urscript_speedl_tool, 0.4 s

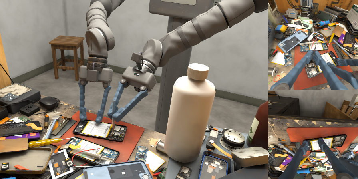R -115 423 598, -7 91 -42, 99 0 -17, 36. L -35 372 537, -48 57 -66, -79 3 61, 1. Camera 455, 3 47 88, 100 -6 0

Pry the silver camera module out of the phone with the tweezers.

speedl(in_tool([0.000, 0.000, 0.000, 0.00, 0.00, 0.00]), a=5) # right
rq_move(181) # right
speedl(in_tool([0.002, -0.001, 0.000, 0.00, 0.00, 0.00]), a=5) # left
rq_move(254) # left
